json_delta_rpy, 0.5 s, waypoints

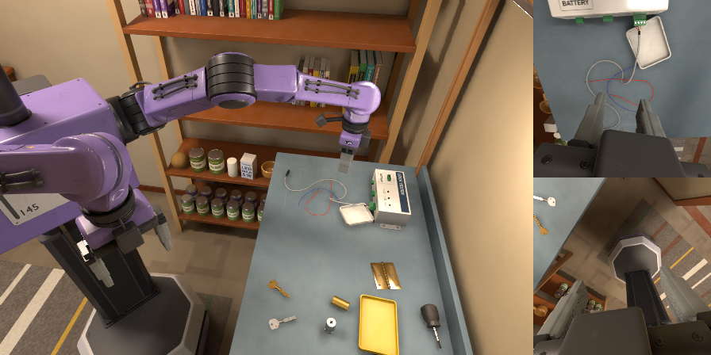R 420 57 306, 0 0 -100, 0 -100 0, 94. L 395 657 158, -1 -1 -100, 45 -89 0, 40. Camera 798 26 792, -55 46 -70, 64 77 0

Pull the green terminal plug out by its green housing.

{"right": {"position": {"x": -0.1, "y": -0.2, "z": 0.1}, "rotation": {"roll": 0.0, "pitch": 0.1, "yaw": 0.0}}, "left": {"position": {"x": 83.2, "y": 25.7, "z": -79.5}, "rotation": {"roll": 0.1, "pitch": -0.4, "yaw": 12.9}}}
